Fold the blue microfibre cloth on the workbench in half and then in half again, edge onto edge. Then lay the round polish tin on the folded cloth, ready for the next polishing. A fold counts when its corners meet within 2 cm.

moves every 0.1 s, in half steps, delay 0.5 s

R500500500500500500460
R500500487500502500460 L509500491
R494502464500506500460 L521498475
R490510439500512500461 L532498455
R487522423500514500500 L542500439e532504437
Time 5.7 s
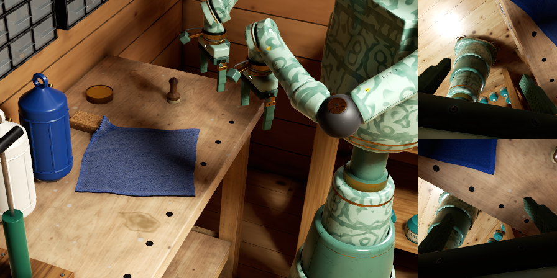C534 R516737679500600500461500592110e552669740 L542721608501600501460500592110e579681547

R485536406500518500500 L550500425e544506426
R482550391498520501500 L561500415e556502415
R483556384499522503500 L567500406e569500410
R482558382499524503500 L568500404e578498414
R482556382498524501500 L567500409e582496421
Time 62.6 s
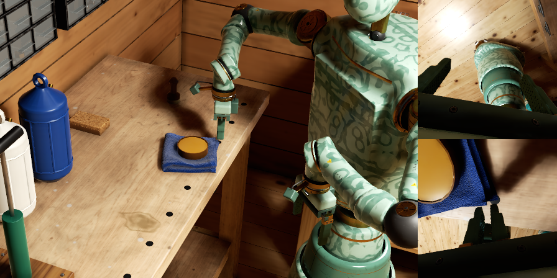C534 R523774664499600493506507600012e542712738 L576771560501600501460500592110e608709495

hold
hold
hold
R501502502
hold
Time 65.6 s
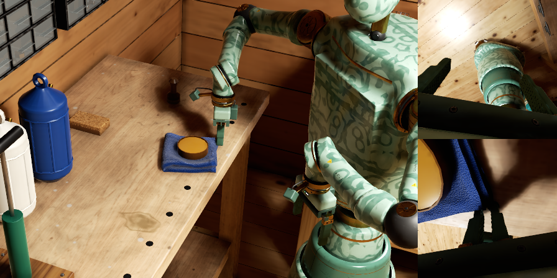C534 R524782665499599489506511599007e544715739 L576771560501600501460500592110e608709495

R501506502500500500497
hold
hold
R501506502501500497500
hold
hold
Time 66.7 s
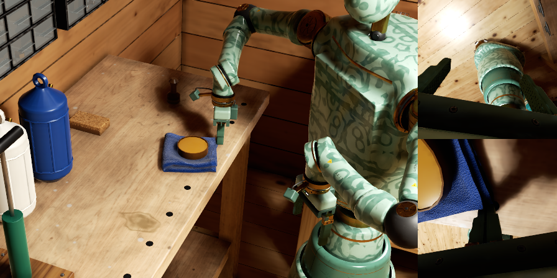C534 R524782665499599489506511599002e544715739 L576771560501600501460500592110e608709495

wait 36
R500496500500500500510
R501490502502500499509
R500476500
R498460501
R494448501
R492448502
R491458500
R493470499
R496484500
hold
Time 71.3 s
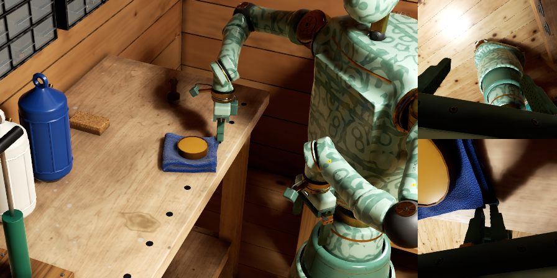C534 R523776665500599490506510599011e544711739 L576771560501600501460500592110e608709495

hold
hold
R503490505502500499540
R506476511504500500540
R506460519507500501540
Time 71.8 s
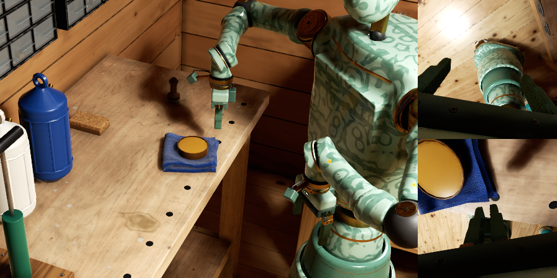C534 R521768665500599490506510599011e543709739 L576771560501600501460500592110e608709495

R509450525507500501540
R511446528509500500540
R511448528511500499525
R507458521509500500500
R506470515
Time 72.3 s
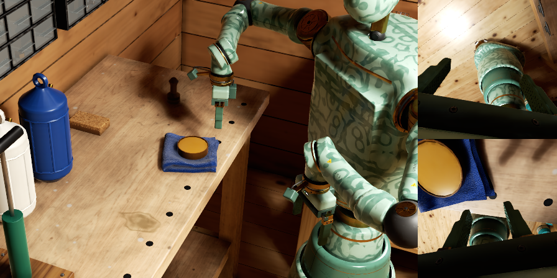C534 R522763667500600493506507600055e544707740 L576771560501600501460500592110e608709495

R505484509503500501500
hold
R500500500502500499500
hold
hold
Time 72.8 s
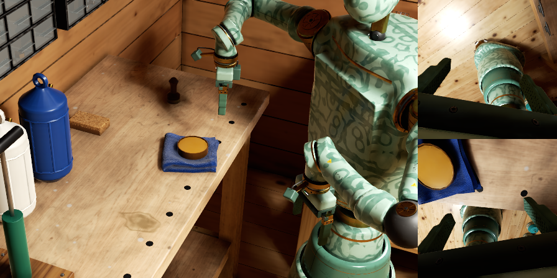C534 R524750673500600499506501600110e546701743 L576771560501600501460500592110e608709495

hold
hold
hold
hold
hold
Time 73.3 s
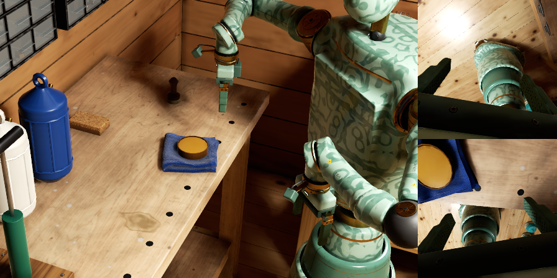C534 R524750673500600500506500600110e545701742 L576771560501600501460500592110e608709495

hold
hold
hold
hold
hold
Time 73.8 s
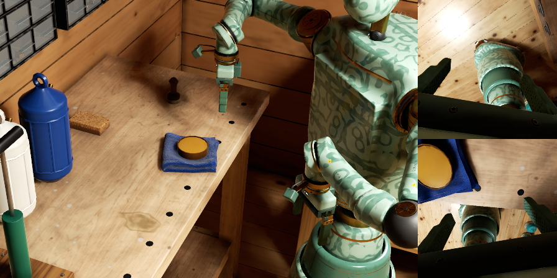C534 R524750673500600500506500600110e545701742 L576771560501600501460500592110e608709495

hold
hold
hold
hold
hold
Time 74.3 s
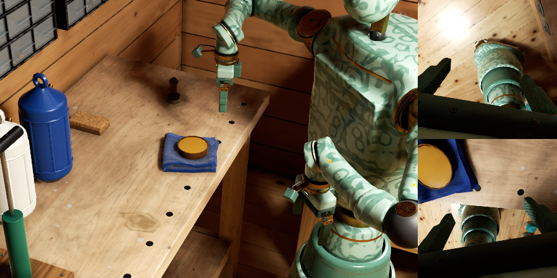C534 R524750673500600500506500600110e545701742 L576771560501600501460500592110e608709495

done
